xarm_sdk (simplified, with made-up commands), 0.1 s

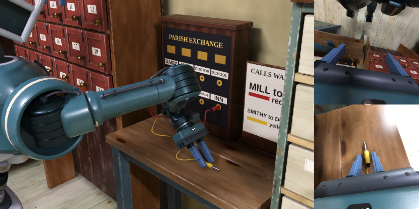R 507 -279 16, 2 -70 -72, -100 -3 1, 27. L 259 126 508, 0 0 -100, 0 100 0, 110. Base. Camera -221 -896 594, 61 70 -37, 75 -66 -3
right.set_servo_cartesian([506.6, -279.1, 15.7, 179.2, -44.1, -87.5])
right.set_gripper_position(209)
left.set_servo_cartesian([259.4, 126.0, 508.2, -180.0, 0.0, -180.0])
left.set_gripper_position(850)
base.move(0.0, 0.0, 0.0)

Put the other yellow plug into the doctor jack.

right.set_servo_cartesian([506.5, -279.2, 15.8, 179.1, -44.0, -87.3])
right.set_gripper_position(0)
left.set_servo_cartesian([259.4, 126.1, 508.3, -180.0, 0.0, -180.0])
